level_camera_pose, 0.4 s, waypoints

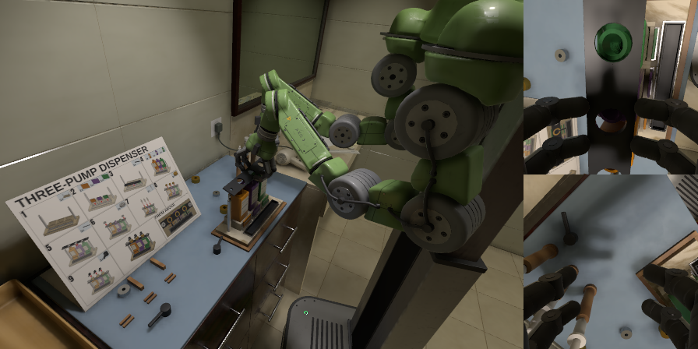R 52 467 964, 0 100 0, 39 0 -92, 60, tips 18 -38 146, 18 38 146, -18 38 146, -18 -38 147. L 2 454 741, -24 96 13, 85 28 -46, 35, tips 18 26 131, 18 -25 130, -18 -25 130, -18 26 130. Base. Camera 650, 4 52 85, 100 -8 0
R513617491500600500539500408060t500500500i500500500m500500500r500500500 L500614435476596513585528454035t500500500i500500500m500500500r500500500 B500500500

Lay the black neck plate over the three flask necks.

Rr500499500 L499617435476596514585528454021t500491496i500515493m500514494r500485493
